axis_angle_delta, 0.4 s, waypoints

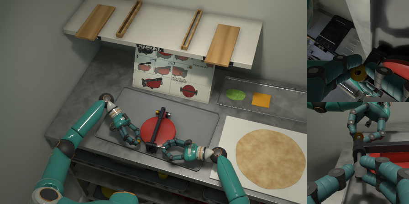R 489 -30 71, -6 98 -17, 100 6 0, 6, tips 0 -12 145, 12 10 145, -12 12 146. L 485 111 71, -46 -77 -44, 84 -21 -51, 11, tips 0 18 145, 12 -3 145, -12 -16 146. Base. Camera -219 -333 1374, 56 27 -78, 34 -94 -7

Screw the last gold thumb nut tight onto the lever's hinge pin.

right position: -0.1 0.5 -0.2; rotation: 0.87 0.48 0.15 0.3; gripper: 0.0; thumb: 0.0 1.4 -0.6; index: 0.0 -1.0 -0.4; middle: 0.0 -1.3 -0.6
left position: 0.0 0.0 0.0; gripper: 0.0; thumb: 0.0 -0.4 -0.1; index: 0.0 0.0 0.0; middle: 0.0 0.6 -0.2
